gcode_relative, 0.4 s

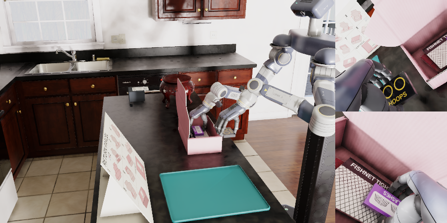R 581 -47 44, 0 1 -100, 100 1 0, 46, tips 15 14 125, 21 75 126, 4 75 125, -13 75 121, -28 71 109. L 498 200 142, 0 0 -100, -100 0 0, 50, tips 15 -13 124, 21 -78 125, 5 -78 125, -12 -78 122, -28 -90 109. Base. Camera 904 1427 750, -10 -92 -37, -99 12 -2

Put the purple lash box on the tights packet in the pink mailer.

T1 G91 G1 X-0.6 Y0.4 Z17.5 A0.0 B0.0 C0.0 S60.6
T1 M100 (thumb) -0.1 -5.3 0.0
T1 M100 (index) 0.0 8.9 0.0
T1 M100 (middle) 0.0 7.2 0.1
T1 M100 (ring) 0.0 7.6 0.0
T1 M100 (little) 0.9 11.6 0.0
T2 G91 G1 X0.0 Y0.0 Z0.0 A0.0 B0.0 C0.0 S35.6
